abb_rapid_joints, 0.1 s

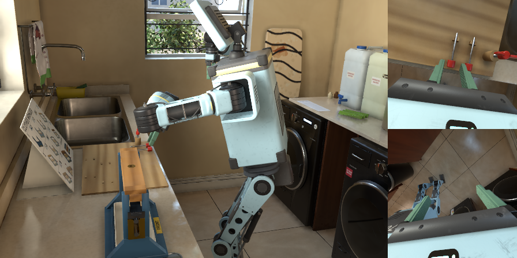R joints 134 86 -78 134 -59 116 -125, 248 -376 294, 0 0 -100, 0 -100 0, 110. L joints 92 32 -91 124 55 -102 119, 415 134 58, 36 20 -91, 48 -88 0, 37. Torso joints 482. Base. Camera -174 1678 666, 23 -92 -31, -97 -25 3
T_ROB_R: MoveAbsJ [134.0,86.3,-78.4,133.9,-58.6,116.2,-124.6], vmax, fine, tool0;
T_ROB_R: g_MoveTo 110.0;
T_ROB_L: MoveAbsJ [92.4,31.8,-90.6,124.1,54.9,-102.3,118.6], vmax, fine, tool0;
T_ROB_L: g_MoveTo 37.1;
Set_torso [482.2];
Set_base [0.0,0.0,0.0];

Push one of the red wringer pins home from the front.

T_ROB_L: MoveAbsJ [90.2,31.9,-92.2,123.3,51.5,-100.9,119.3], vmax, fine, tool0;
Set_base [-0.1,0.2,0.0];
